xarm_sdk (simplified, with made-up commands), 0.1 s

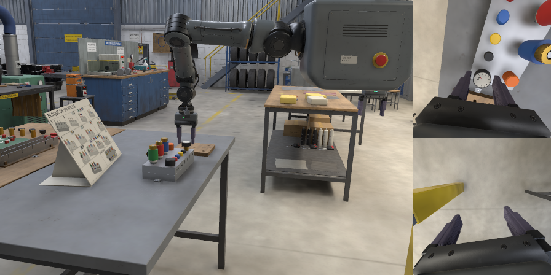R 518 -289 205, 0 0 -100, 0 100 0, 94. L 281 582 99, 0 0 -100, 4 100 0, 48. Base. Camera -1269 420 485, 97 5 -23, 5 -100 2
right.set_servo_cartesian([518.2, -289.4, 205.3, -180.0, 0.0, 180.0])
right.set_gripper_position(850)
left.set_servo_cartesian([280.9, 582.0, 99.0, -179.7, -0.1, 177.5])
left.set_gripper_position(438)
base.move(0.0, 0.0, 0.0)

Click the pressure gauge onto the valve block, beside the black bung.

right.set_servo_cartesian([518.1, -289.3, 205.3, -180.0, 0.0, 180.0])
left.set_servo_cartesian([279.1, 581.4, 139.2, -179.7, -0.1, 177.5])
base.move(-0.2, 0.0, 0.0)
